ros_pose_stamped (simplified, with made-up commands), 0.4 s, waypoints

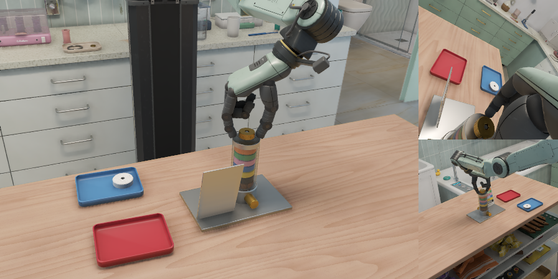R 753 15 1026, 0 0 -100, -26 -96 0, 23, tips 19 27 149, 20 85 150, 8 53 90, -14 48 80. Camera 1489 -292 1438, -84 26 -48, 28 96 3
pose: {position: {x: 0.7532, y: 0.0148, z: 1.0261}, orientation: {x: 0.991, y: -0.133, z: 0.001, w: 0.002}}
gripper: {position: 0.0228}
thumb: {thumb_x: 0.0193, thumb_y: 0.0269, thumb_z: 0.1487}
index: {index_x: 0.0200, index_y: 0.0849, index_z: 0.1502}
middle: {middle_x: 0.0081, middle_y: 0.0528, middle_z: 0.0896}
ring: {ring_x: -0.0138, ring_y: 0.0480, ring_z: 0.0798}

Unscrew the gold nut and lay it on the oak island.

pose: {position: {x: 0.7537, y: 0.0150, z: 1.0270}, orientation: {x: 0.989, y: -0.149, z: -0.001, w: 0.003}}
gripper: {position: 0.0230}
thumb: {thumb_x: 0.0192, thumb_y: 0.0271, thumb_z: 0.1487}
index: {index_x: 0.0199, index_y: 0.0845, index_z: 0.1501}
middle: {middle_x: 0.0080, middle_y: 0.0531, middle_z: 0.0893}
ring: {ring_x: -0.0138, ring_y: 0.0480, ring_z: 0.0799}
